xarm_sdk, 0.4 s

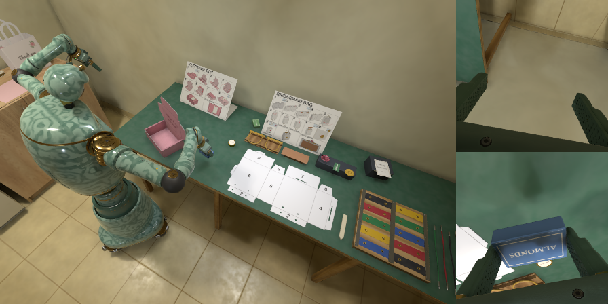R 480 -397 133, 36 -1 -93, 2 100 0, 74. L 386 496 334, 44 9 -90, -20 98 0, 104. Base. Camera -58 -972 1109, 49 38 -78, 65 -76 3
right.set_servo_cartesian([479.6, -396.9, 132.5, -180.0, 21.3, 178.9])
right.set_gripper_position(575)
left.set_servo_cartesian([386.2, 496.4, 334.0, -179.8, 26.3, -168.1])
left.set_gripper_position(804)
base.move(0.0, 0.0, 0.0)

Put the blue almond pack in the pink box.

right.set_servo_cartesian([398.8, -336.4, 120.2, -180.6, 20.9, 176.3])
right.set_gripper_position(556)
left.set_servo_cartesian([386.5, 496.5, 333.9, -179.8, 26.4, -168.1])
base.move(0.0, 0.1, 0.0)
